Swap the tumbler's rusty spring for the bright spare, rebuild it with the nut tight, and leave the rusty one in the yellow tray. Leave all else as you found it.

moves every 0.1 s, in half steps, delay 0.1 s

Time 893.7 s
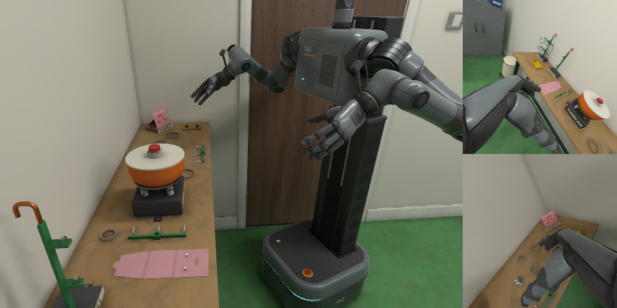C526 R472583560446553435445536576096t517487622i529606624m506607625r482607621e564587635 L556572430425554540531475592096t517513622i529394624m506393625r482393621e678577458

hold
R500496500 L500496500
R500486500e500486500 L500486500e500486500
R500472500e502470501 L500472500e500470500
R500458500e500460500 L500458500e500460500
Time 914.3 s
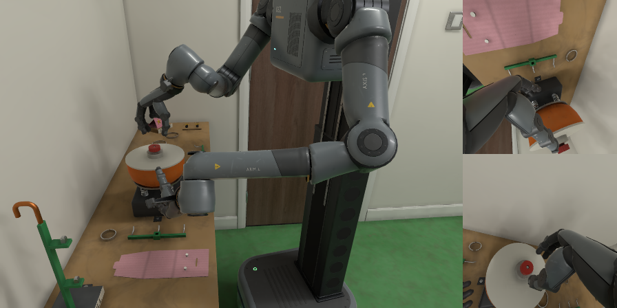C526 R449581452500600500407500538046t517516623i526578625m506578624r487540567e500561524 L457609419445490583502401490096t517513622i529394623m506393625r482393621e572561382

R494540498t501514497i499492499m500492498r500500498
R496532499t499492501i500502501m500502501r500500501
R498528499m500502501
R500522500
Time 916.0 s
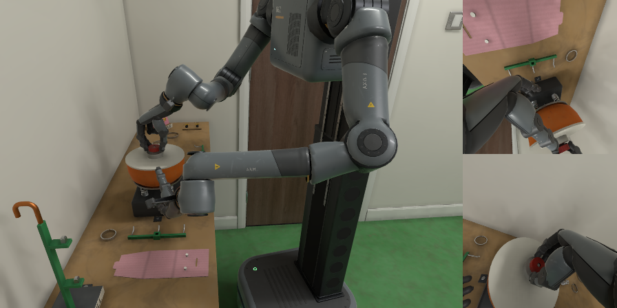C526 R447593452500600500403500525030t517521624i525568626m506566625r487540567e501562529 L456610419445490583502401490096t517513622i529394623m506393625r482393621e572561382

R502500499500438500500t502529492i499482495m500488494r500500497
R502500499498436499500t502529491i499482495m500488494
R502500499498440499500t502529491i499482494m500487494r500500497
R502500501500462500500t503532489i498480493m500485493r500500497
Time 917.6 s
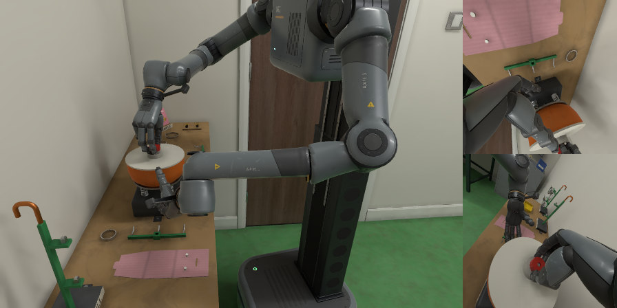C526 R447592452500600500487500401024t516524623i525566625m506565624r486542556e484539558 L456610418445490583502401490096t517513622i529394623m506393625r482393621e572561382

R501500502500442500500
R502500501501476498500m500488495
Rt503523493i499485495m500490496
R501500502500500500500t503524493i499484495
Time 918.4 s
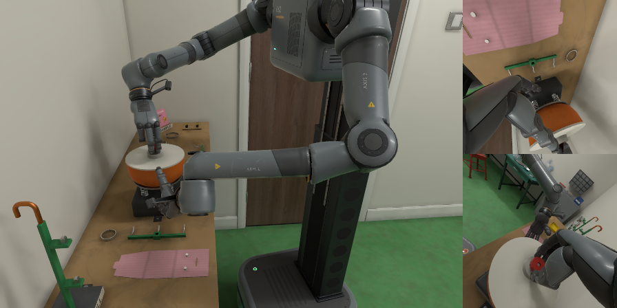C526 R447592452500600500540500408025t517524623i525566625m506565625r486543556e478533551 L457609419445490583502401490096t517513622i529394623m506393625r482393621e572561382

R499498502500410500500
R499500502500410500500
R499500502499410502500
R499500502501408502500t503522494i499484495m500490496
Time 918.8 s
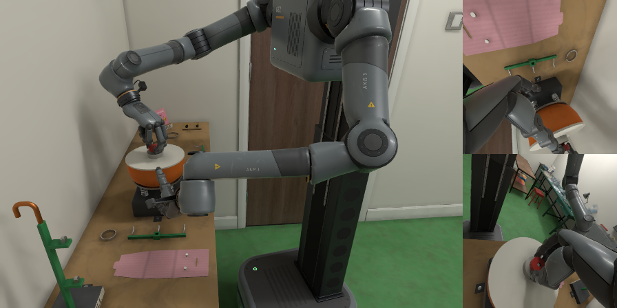C526 R447592451500600500588499453025t517524623i525566625m506565624r486543556e474530533 L457609418445490583502401490096t517513622i529394623m506393625r482393621e572561382

R499500502501416502500t503517496i499486496m500492497
R498500501502448501500
R498500501500482500500
Rt501520494i499485495
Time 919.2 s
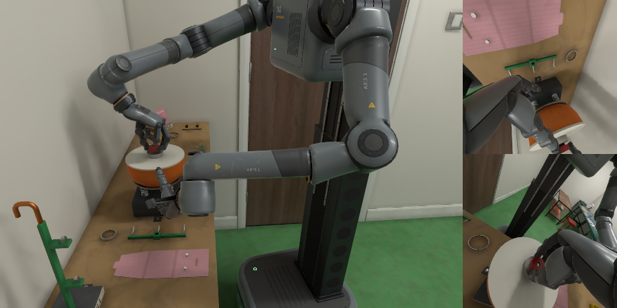C526 R447592451500600500600500499025t518524624i525566625m506564624r486543556e474526516 L457610418445490583502401490096t517513622i529394623m506393625r482393621e572561382

Rt501523493i499484494m500491496
Rt501519495i499487496m500492497
R498498501t501506499i500496499m500497499
R498498499499506502500t501499500i500501500m500501500
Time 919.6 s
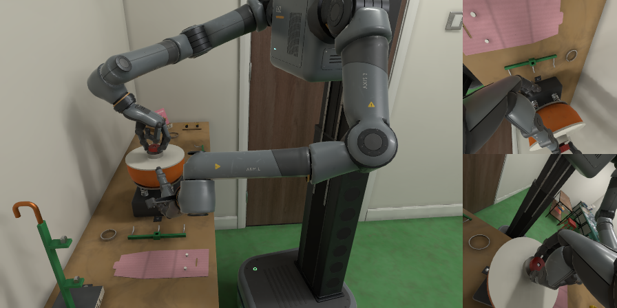C526 R447592452500600500600500500025t517524623i525566625m506565625r486543556e474526515 L457609418445490583502401490096t517513622i529394623m506393625r482393621e572561382

R498498499500520500500t501498500i500501500e495498519
R499498502500538500500t501498500i500501500m500501500
R500500500500568500500t501497500i500502500m500502500
R500500500500596500500t500495500i501506499m500506499r500499502
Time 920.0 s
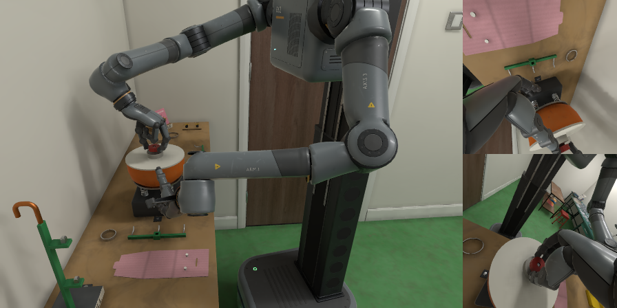C526 R447592452500600500598500479030t518521623i525569625m506567625r486543556e473526520 L456609419445490583502401490096t517513622i529394623m506393625r482393621e572561382

R499500502500612500500t499495500i501509499m500509499r500499505e511524618
R499500502498614499500t499498500i501506500m500507500r500498507
R502500501498610499500t499500500i500502500m500503500r500498506
R504500499498606499500i500499500r500499505
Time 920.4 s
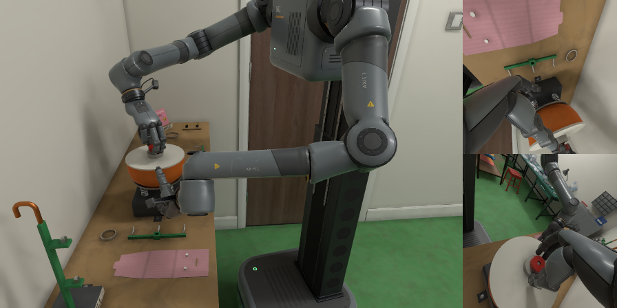C526 R446592452500600502553501415043t517517623i526577625m506576624r487541562e475531542 L456609419445490583502401490096t517513622i529394623m506393625r482393621e571561382

R505498497498602499500
R503498497496600501500t500501500i500499500r500500502
R503500497498600501500
R504500499498604499500r500500501
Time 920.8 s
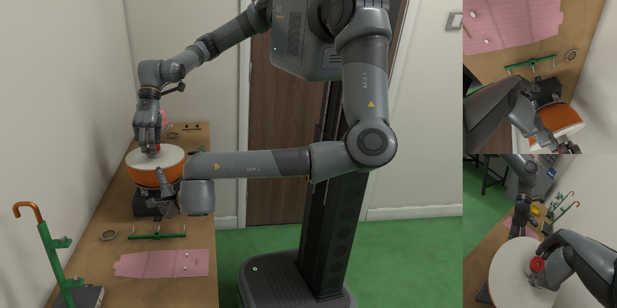C526 R447592452500600501481501402041t517518623i526575625m506575624r487540566e482535557 L457609419445490583502401490096t517513622i529394623m506393625r482393621e571561382

R502498499498610501500
R501500496499612502500
R499500496499614502500
R499498498499616502500e531556413
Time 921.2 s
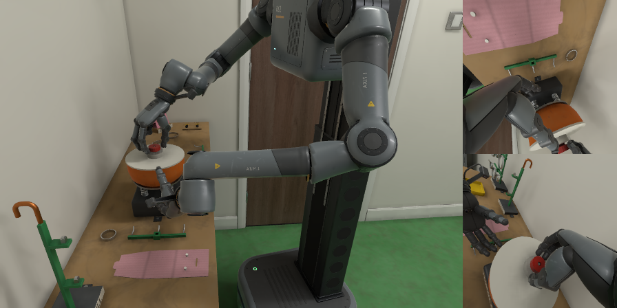C526 R447592452501600500416501446041t517518623i526575625m506575624r487540567e491550554 L457609419445490583502401490096t517513622i529394623m506393625r482393621e572561382

R500498500499614502500
R500500500502614501500
R502500499502594501500e519516402
R502498499502550501500
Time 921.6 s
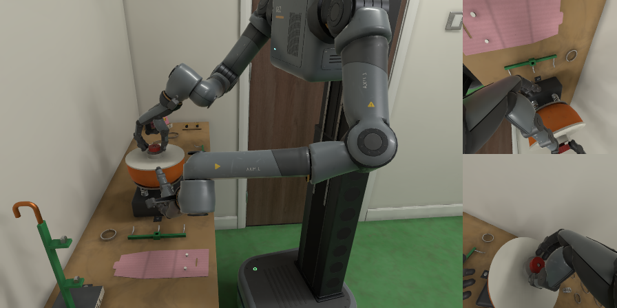C526 R447593452501600499403501525041t517518623i526575625m506575624r487540567e498560534 L457609419445490583502401490096t517513622i529394623m506393625r482393621e572561382

R502498501
hold
hold
Rt500505500i500495500m500495500
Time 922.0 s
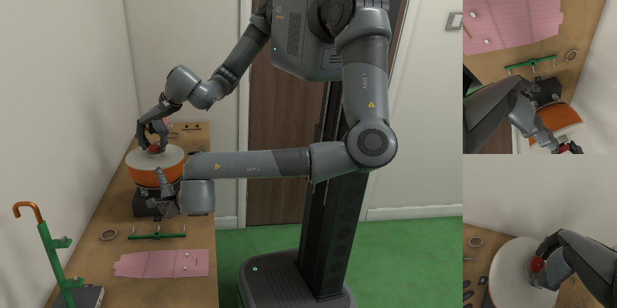C526 R447592452500600500407500538041t517518623i526575625m506575624r487540567e499560527 L457609419445491583502401490096t517513622i529394623m506393625r482393621e572561382

hold
R501500498500498500500i500495500
R500500500500496500500t500504500i499495500m500496500
R499500502500494500500i500495500m500496500
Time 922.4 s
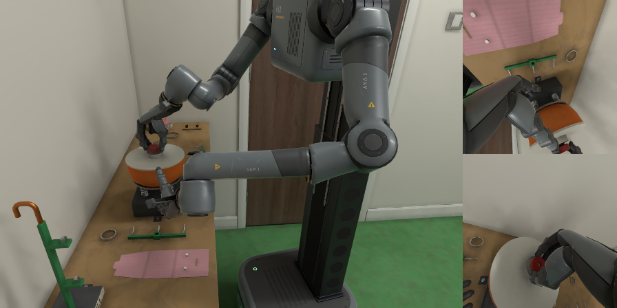C526 R447592452500600500407500537031t517523624i526570625m506571624r487540567e499560527 L457610418445490583502401490096t517513622i529394623m506393625r482393621e572561382

R499500502500490500500t500499500i500497500m500496500
R502500501500478500500t500504499i500497499m500499499
R502500501500460500500t500515497i499493498m500495498r500501498
R502500501500430500500t501524493i499488496m500491496r500500497
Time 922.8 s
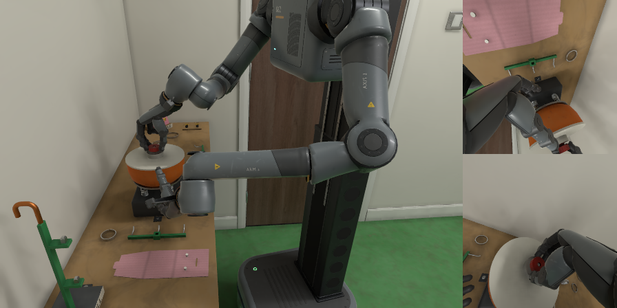C526 R447592452500600500403500524029t517523623i525568625m506568624r487540567e498560530 L456610418445490583502401490096t517513622i529394623m506393625r482393621e572561382

R500500500499404502500t502526492i499486496m500489496r500500497e477472595
R499500502498390501500i499486496m500488496r500500497
R499498502498388499500r500500497
R500498500500390500500r500500497
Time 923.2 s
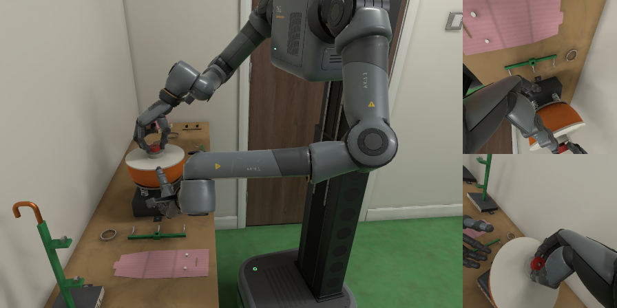C526 R447592452500600500410500455026t517526623i525567624m506568624r487540563e494555547 L457609419445490583502401490096t517513622i529394623m506393625r482393621e572561382

R500498500500388500500r500500497
R498498499498394499500
R498500501499400498500r500501497
R498500501501404498500
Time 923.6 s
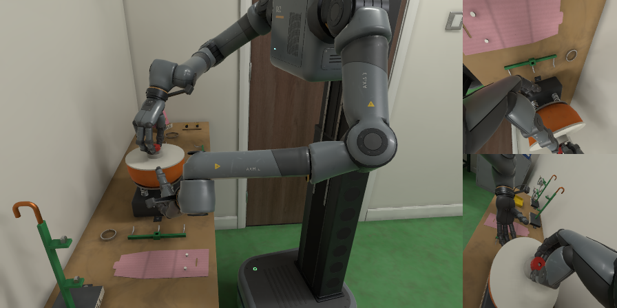C526 R447592452500600501470501405025t517525623i525567624m506568624r487540559e486541558 L457609419445490583502401490096t517513622i529394623m506393625r482393621e572561382

R496500501500404500500
R496498499500400500500t503525492r500501499
R498498499501394498500
R498498499501390498500
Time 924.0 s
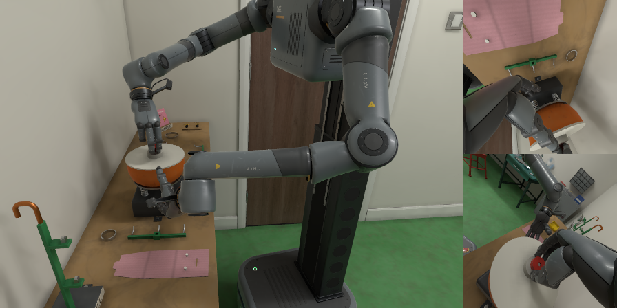C526 R447592452499600501541501409025t517526623i525567624m506568624r487542557e477530551 L457609419445490583502401490096t517513622i529394623m506393625r482393621e572561382

R499498498501388498500
R499498498500388500500
R501498498500388500500
R501498498502408499500
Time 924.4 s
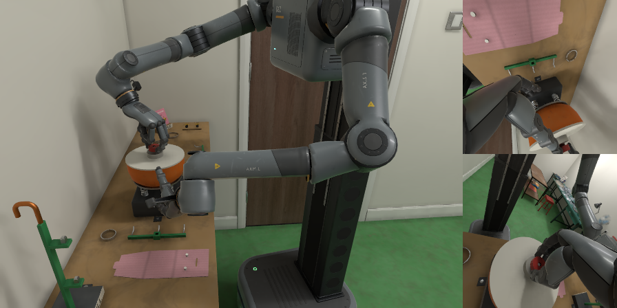C526 R447592452499600499595500468025t517526623i525567625m506568624r487542557e473527529 L457609419445491583502401490096t517513622i529394623m506393625r482393621e572561382

R501498498502450499500
hold
hold
R501498498502502501500t501520494i499489497m500491497r500501500
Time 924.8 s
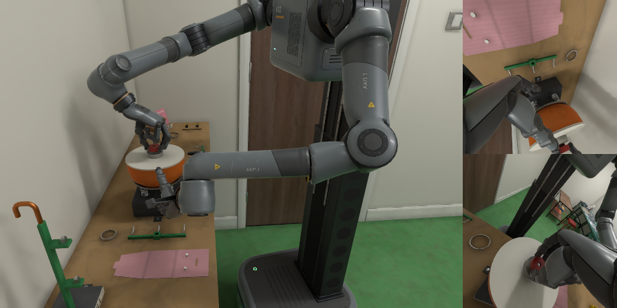C526 R447592452500600500600500500025t518525623i525567625m506567624r487542557e474525516 L457609419445490583502401490096t517513622i529394623m506393625r482393621e572561382

R501498498502506501500t500508498i500496499m500496499r500501500
R501498498500518500500t500499500i500501500m500501500r500499500
R501498498500536500500t500499500i500501500r500499500e493502535
R501498498500568500500t500499500i500502500m500502500
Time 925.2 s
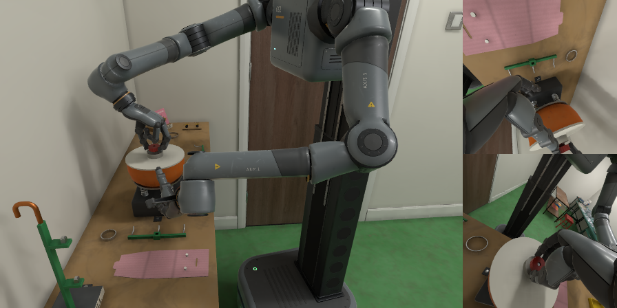C526 R447591451500600500599500490029t517523623i525569625m506569624r487542557e474525517 L457609418445490583502401490096t517513622i529394623m506393625r482393621e572561382

R502500501500598500500t500499500i500502500m500503500
R501500504498610499500t500495500i500504500m500505500r500500501
R501500504498612499500t500494500i500505500m500505500r500499505e517516618
R501500502498612499500t500496500r500498506
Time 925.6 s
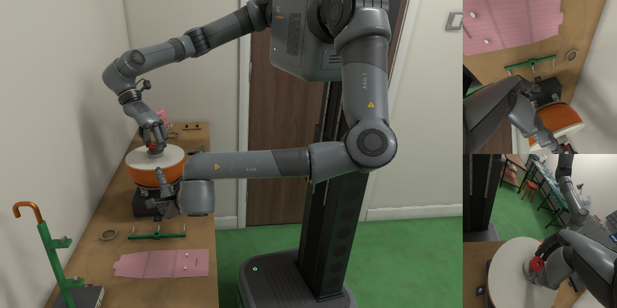C526 R447592452500600501569501428036t517520624i526572625m506572624r487542557e473529536 L456610418445490583502401490096t517513622i529394623m506393625r482393621e572561382

R502500501498610499500t500499500r500498506e530518591
R502502499498606499500r500500505e540538570
R502500499498600499500t500501500
R502500499498600501500
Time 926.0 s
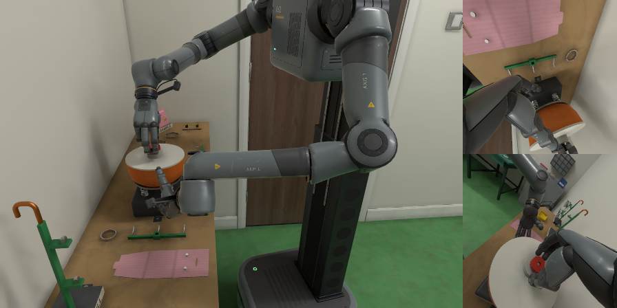C526 R447592452501600501497501400041t517518624i526575625m506575624r487540565e480533555 L457609419445490583502401490096t517513622i529394623m506393625r482393621e572561382

R502500499499604502500r500500501e551574501
R501500498499610502500
R498500499499612502500
R498500499499614502500
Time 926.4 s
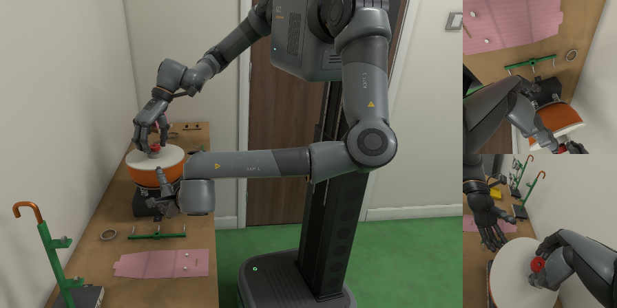C526 R447592452501600500428501431040t517518624i526575625m506575624r487540566e490547556 L457609419445491583502401490096t517513622i529394623m506393625r482393621e572561382

R498500499502616501500e529552411
R500500500502614501500
R500500500502616501500e521526388
R502500501504590501500e509508411
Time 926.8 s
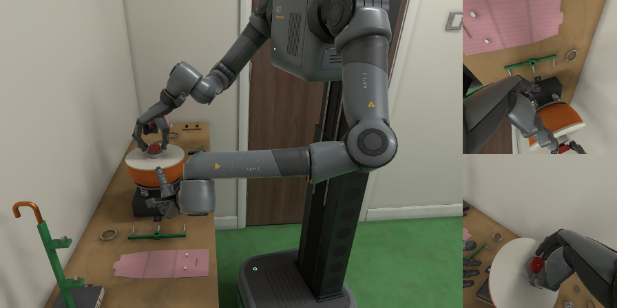C526 R447592452501600499400501508040t517518624i526575625m506575624r487540566e497559539 L457609419445491583502401490096t517513622i529394623m506393625r482393621e572561382

R502498501504544501500
hold
hold
hold
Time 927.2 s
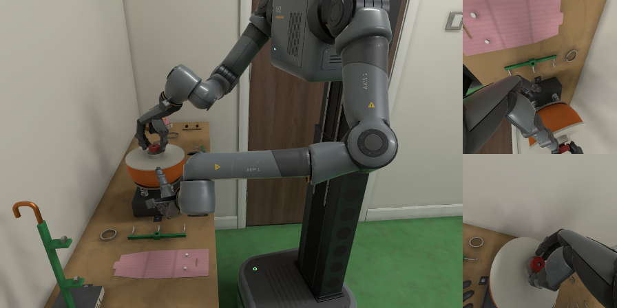C526 R447592452500600500407500538040t517518624i526575625m506575624r487540566e498560527 L457610418445490583502401490096t517513622i529394623m506393625r482393621e572561382

hold
Rt500503500i500497500m500498500
R501500498500498500500t500505500i499495500m500495500
R500500500i499495500
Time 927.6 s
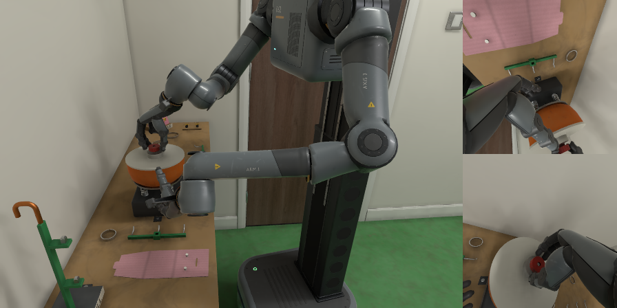C526 R447592452500600500407500538038t517520624i526574625m506574624r487540566e498560527 L457610418445490583502401490096t517513622i529394623m506393625r482393621e572561382

R499500502500498500500t500504500i499495500m500495500
R499500502500494500500t500504500i499494500m500495500
R500500500500488500500t500504500i500499500m500495500
R502500501500478500500t499500500i500498500m500499500
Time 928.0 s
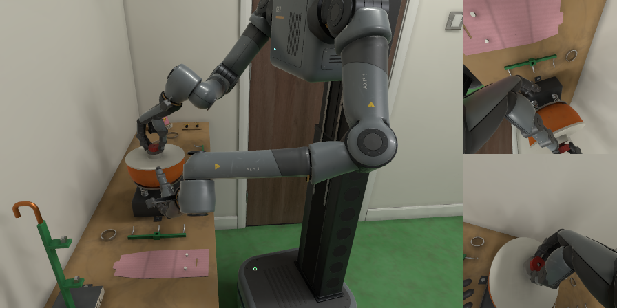C526 R447592452500600500406500534028t517523624i525569625m506568625r487540566e498560528 L456609419445490583502401490096t517513622i529394623m506393625r482393621e572561382

R502500501500460500500t500510498i500494499m500497499r500500499
R500500500500430500500t501517495i499490497m500493497r500500497e481482572
R500500500500404500500t502518495i499489497m500492497
R500500500498392499500t502518495m500492497r500500497
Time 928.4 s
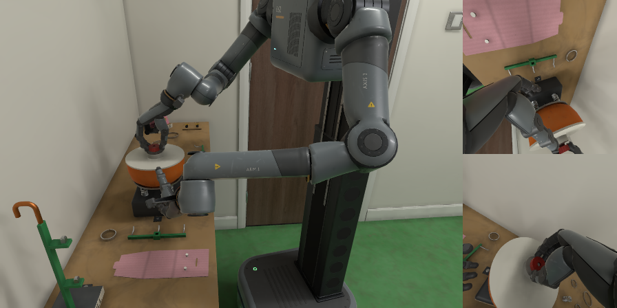C526 R447592452500600501400500495026t517525623i525568625m506567624r487540564e496558537 L457609418445490583502401490096t517513622i529394623m506393625r482393621e572561382

R500500500498390499500t502521494i499488497m500491497r500500497e471448588
R500500500498388499500t502523493i499487496m500490496
R500500500498388499500t502524492m500489496r500500497
R500498500498394499500i499486496
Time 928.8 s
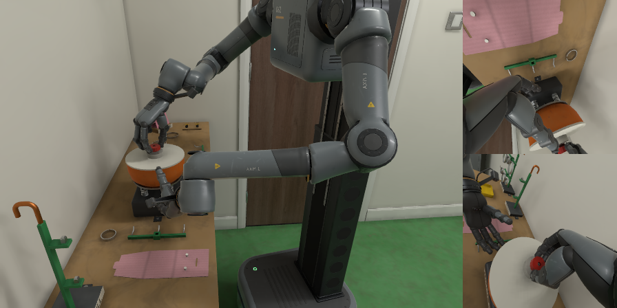C526 R447592452500600501436501423025t517526623i525567625m506567624r487540561e489547555 L456609419445490583502401490096t517513622i529394623m506393625r482393621e572561382

R500500500500400500500t503524492r500501497
R500500500500404500500
R498500499500404500500
R498500499501402498500r500501498
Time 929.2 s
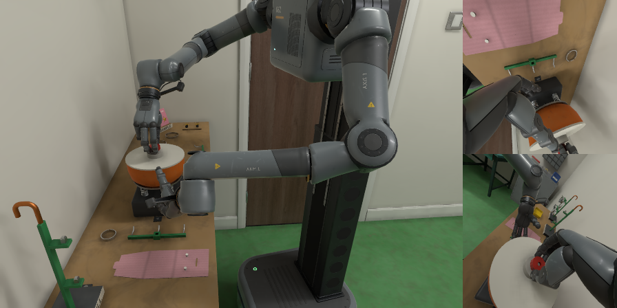C526 R447592452499600501505501400025t517526623i525567625m506567624r487541558e480532557 L457609419445490583502401490096t517513622i529394623m506393625r482393621e572561382

R500498500501394498500
R501498498501388498500
R501498498501386498500
R501498498500388500500
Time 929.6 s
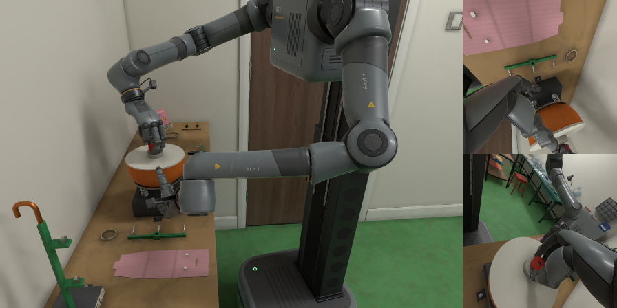C526 R447591452500600500574500433025t517526623i525567625m506567624r486542556e474528541 L456610419445491583502401490096t517513622i529394623m506393625r482393621e572561382

R501498498502388501500
R502498499502408501500
R502498499502452501500
hold
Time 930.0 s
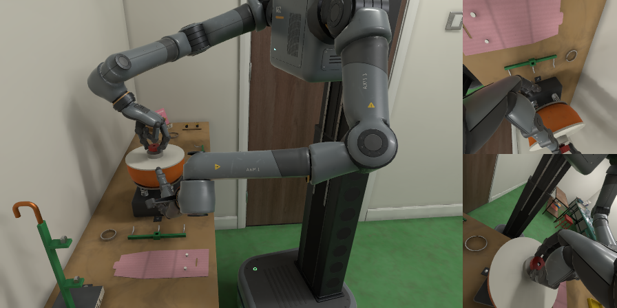C526 R447591451501600500600499497025t518526623i525567625m506566624r486542556e473525518 L456610418445490583502401490096t517513622i529394623m506393625r482393621e572561382

R502498501
hold
Rt501514497i499492498m500494498
R502498501500502500500t500501500i500499500m500499500
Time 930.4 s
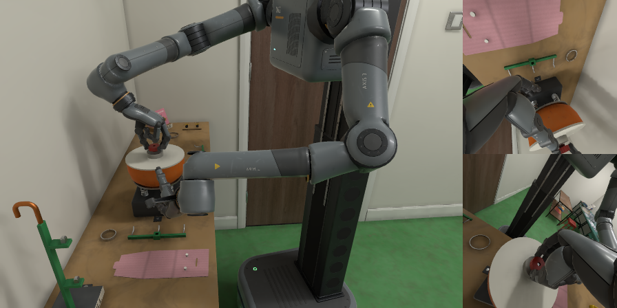C526 R447591452500600500600500499025t518526623i525567625m506566624r486542556e473524515 L456610419445490583502401490096t517513622i529394623m506393625r482393621e572561382

R502498501500510500500t500499500i500501500m500501500
R500498500500524500500t500499500i500502500m500502500
R500498500500548500500t500499500i500502500m500502500e493504550
R500500500500582500500t501499500i500503500m500503500
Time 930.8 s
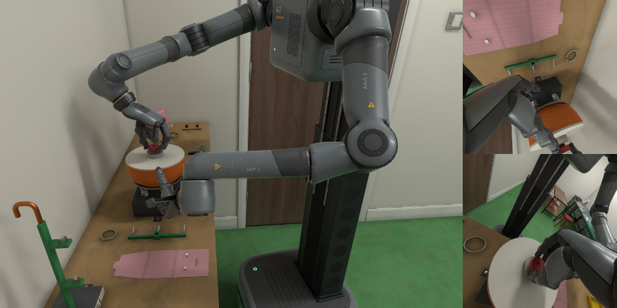C526 R447591451500600500599500487030t517523624i526569625m506568624r486542556e473525518 L457609418445490583502401490096t517513622i529394623m506393625r482393621e572561382

R499502502500604500500t500495500i501506500m500506500r500499503
R499500504500614500500t500495500r500498506e509514622
R501498504498612499500t499497500i500503500m500504500r500498508
R502500501498608499500
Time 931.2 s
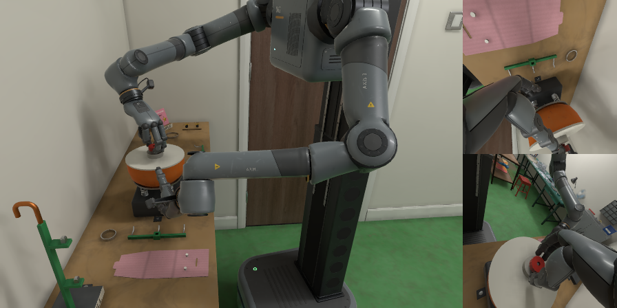C526 R446591452500600501562501422040t517518624i526575625m506574624r487540560e473528539 L456609419445490583502401490096t517513622i529394623m506393625r482393621e572561382

R504502499498602499500t500501500r500500504e533524581
R502500499498598499500e540540562
R502498499498596501500r500500502
R502500499498598501500
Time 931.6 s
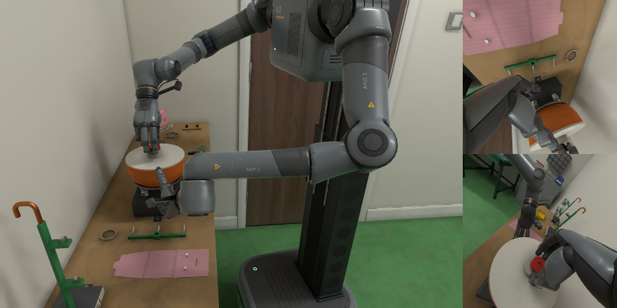C526 R447592452501600501492501400040t517518624i526575625m506575624r487540566e479532556 L457609418445490583502401490096t517513622i529394623m506393625r482393621e572561382

R502500499499600502500
R501500498499604502500
R499500498499612502500
R499500498500614500500
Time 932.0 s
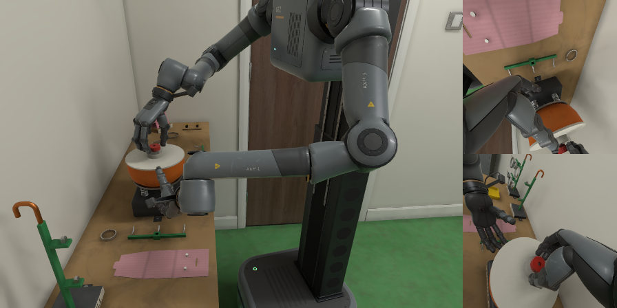C526 R447592452501600500426501432040t517519624i526575625m506575624r487540567e488546557 L457609419445490583502401490096t517513622i529394623m506393625r482393621e572561382

R498500499502616501500
R498500499502614501500e525540397
R500498500501614502500
R500498500503586503500
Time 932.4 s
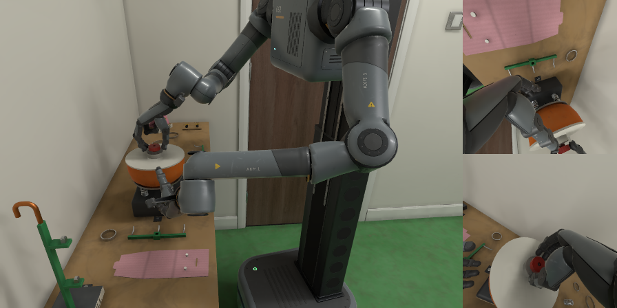C526 R447592452501600499401501510040t517519624i526575625m506575624r487540567e495558539 L457609418445491583502401490096t517513622i529394623m506393625r482393621e572561382

R502500499504540501500
hold
hold
hold
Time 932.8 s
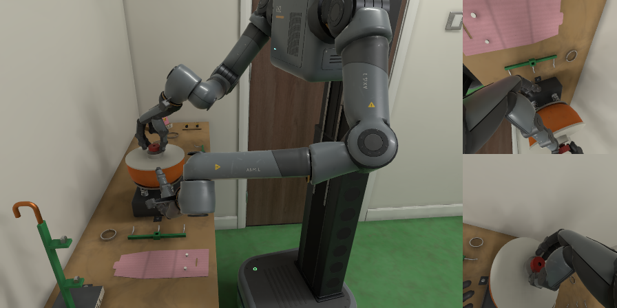C526 R447592452500600500407500538040t517519624i526575625m506575624r487540567e498560527 L457610418445490583502401490096t517513622i529394623m506393625r482393621e572561382

hold
Rt500504500i500495500m500497500
R500500500500498500500t500505500i499494500m500495500
Rt500505500i499494500
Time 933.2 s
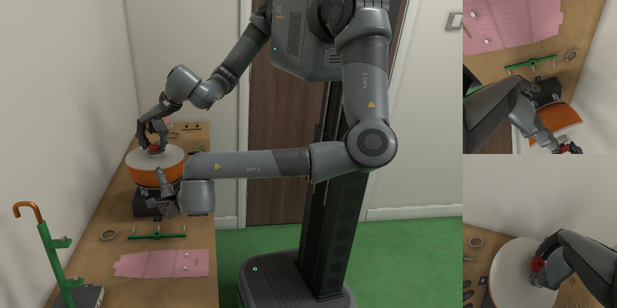C526 R447592452500600500407500537036t517520624i526573625m506573624r487540567e498560527 L457609418445490583502401490096t517513622i529394623m506393625r482393621e572561382

R499500502500498500500t500504500i499494500m500495500
R500498500500494500500t500504500i499493500m500495500
R500498500500490500500t500499500i500499499m500495500
R502500501500478500500t500506498i500495498m500498499
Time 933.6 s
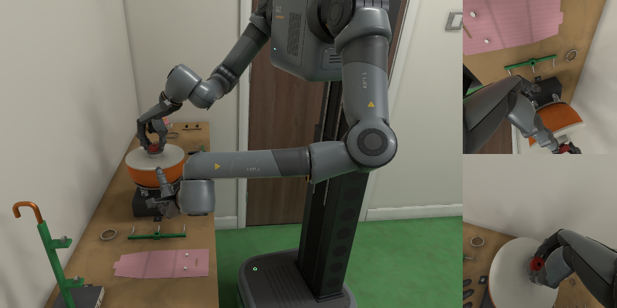C526 R447592452500600500406500534028t517523624i525568626m506568625r487540567e498560528 L456609419445490583502401490096t517513622i529394623m506393625r482393621e572561382

R502500501500460500500t501516496i499491497m500495497r500500498e487492544
R502500501500430500500t501524493i499487497m500491496r500500497
R502498501500402500500
R502498501498390499500t502523493i499487496m500490496r500500497e476458599
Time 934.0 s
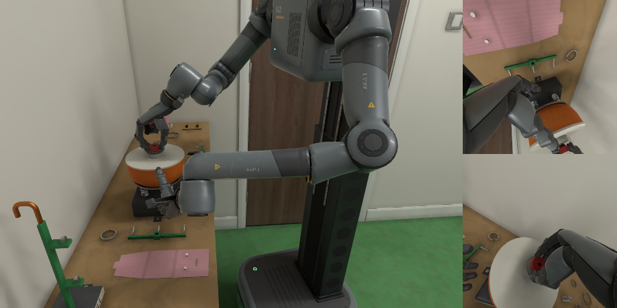C526 R447592452500600501400500495026t517525623i525567625m506568624r487540564e495558537 L457609418445490583502401490096t517513622i529394623m506393625r482393621e572561382

R501500502498390499500t503525492i499485496m500489496r500500497
R500498500498390499500r500500497
R500498500498390499500r500500497
R500498500498394499500r500500497
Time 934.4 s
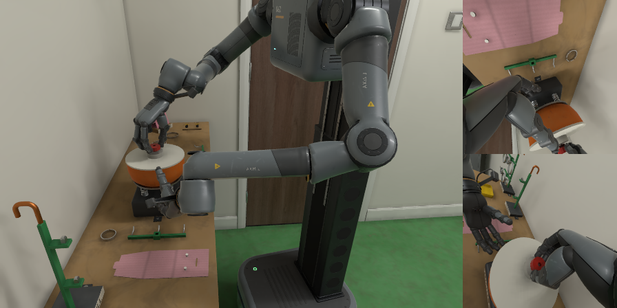C526 R447592452500600501436501423025t516525623i525567625m506568624r487540561e490548555 L457609419445490583502401490096t517513622i529394623m506393625r482393621e572561382

R499500502500398500500
R498500501500402500500
R498500501500404500500r500501499
R498498499501402498500
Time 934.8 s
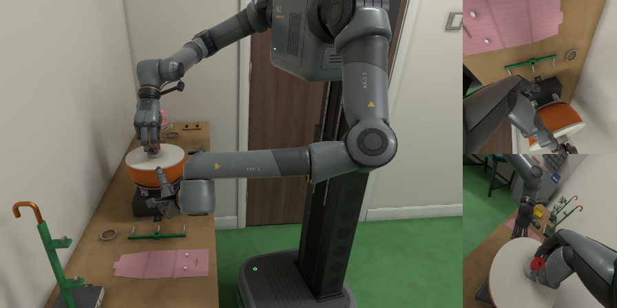C526 R447592452499600501505501400025t517525623i525567625m506568624r487540558e480532557 L457609419445490583502401490096t517513622i529394623m506393625r482393621e572561382

R498498499501394498500
R499498498501388498500r500501499
R499498498500388500500
R499498498500388500500
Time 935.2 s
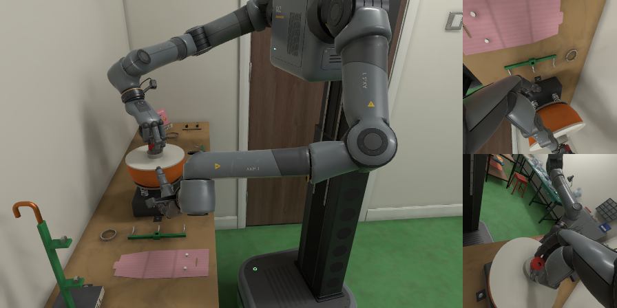C526 R447591452500600500574500433025t517526623i525567625m506568624r487541557e474528541 L456609419445491583502401490096t517513622i529394623m506393625r482393621e572561382

R499498498502388501500
R501498498502408501500
R501498498502452501500
hold
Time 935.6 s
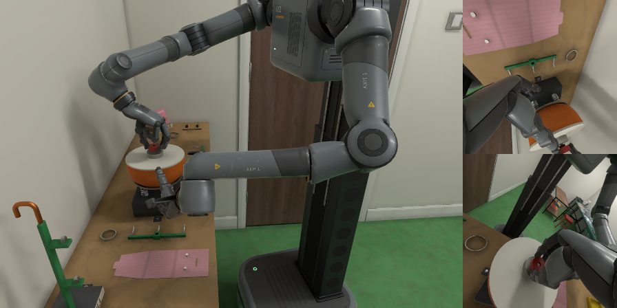C526 R447591452500600499600500497025t517525623i525567625m506567624r487542557e473525518 L457610418445490583502401490096t517513622i529394623m506393625r482393621e572561382

R501498498502498501500
hold
hold
R501498498500502500500t501514497i499492498m500494498r500501500
